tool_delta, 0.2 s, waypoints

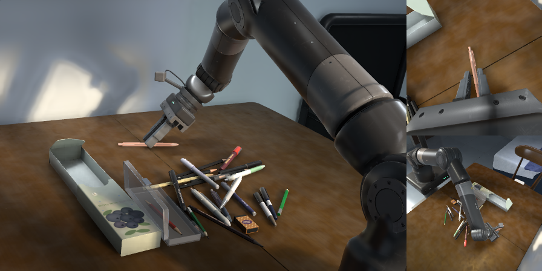R -65 543 1250, -61 77 -18, -27 1 96, 17. Camera 1310, 5 38 92, 99 -12 0

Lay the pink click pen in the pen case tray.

R500500500500500500496
